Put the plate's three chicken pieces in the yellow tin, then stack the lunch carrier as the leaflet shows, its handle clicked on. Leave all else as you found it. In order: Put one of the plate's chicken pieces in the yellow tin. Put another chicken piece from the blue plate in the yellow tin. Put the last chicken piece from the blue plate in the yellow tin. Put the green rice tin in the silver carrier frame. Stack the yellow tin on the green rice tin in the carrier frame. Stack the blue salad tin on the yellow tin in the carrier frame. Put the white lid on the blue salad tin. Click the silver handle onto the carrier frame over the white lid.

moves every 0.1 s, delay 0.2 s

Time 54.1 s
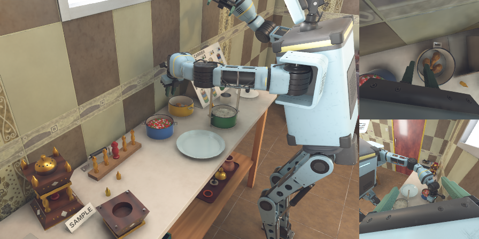C531 R548573640468527409410460520110e621610676 L486679613486596526586499551024e525614529

L501511500500501500500
L500520500
L500525500
L501527500
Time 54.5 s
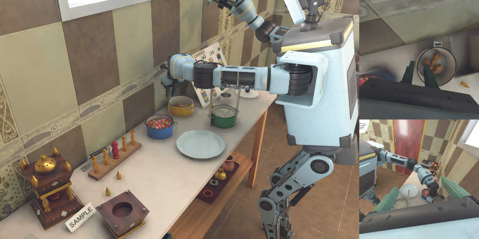C531 R548573640468527409410460520110e621610676 L487682613486596526586499550024e525616530

L500524500
L500519500
L500512500
hold
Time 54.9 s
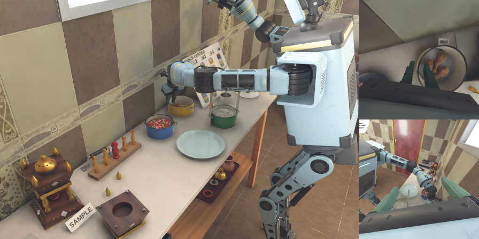C531 R548573641468527409410460520110e621610676 L487692613486596526586499550024e526621531

L500501500
hold
hold
L500500500500501500476
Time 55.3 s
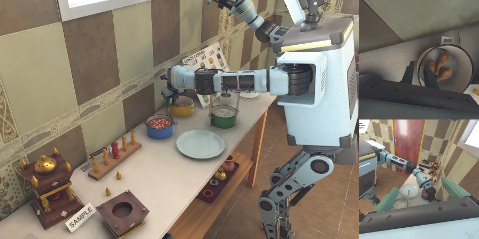C531 R548573640468527409410460520110e621610676 L487695613486596526586499550024e527623532

hold
hold
hold
hold
hold
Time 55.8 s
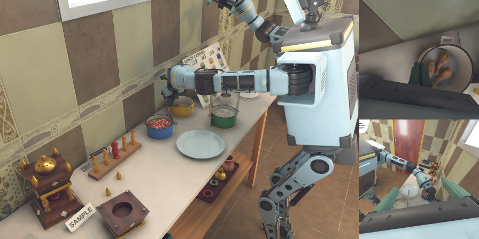C531 R548573640468527409410460520110e621610676 L487695613486595526587499550004e527623532

L500496500
L500490500
L501478498500497500500e494484494
L502467493500493499500e491476488
L504458487500490498500
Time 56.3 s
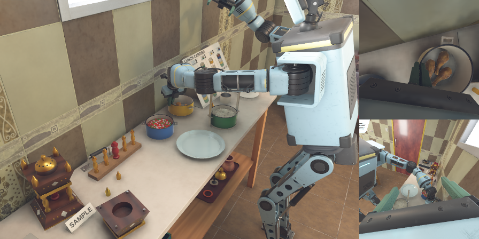C531 R548573641468527409410460520110e621610676 L487693613486596526587499550003e527622532

L506452484499487497500
L509451483499485497500
L512452484499485498500
L515452483499485498500
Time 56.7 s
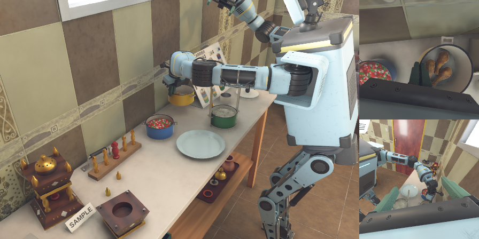C531 R548572640468527409410460520110e621610676 L489674607484596522577498564003e523610524

L518453483500485498500
L520454483500484499500
L523456484499485499500
L527457485500485499500e504471487
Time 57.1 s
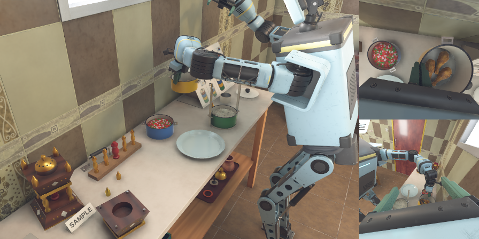C531 R548573641468527409410460520110e621610676 L496653600481597517560498580003e521598516

L531459485500485499500e505472488
L534462484500484499500
L537467484500484499500
L541471484500485500500
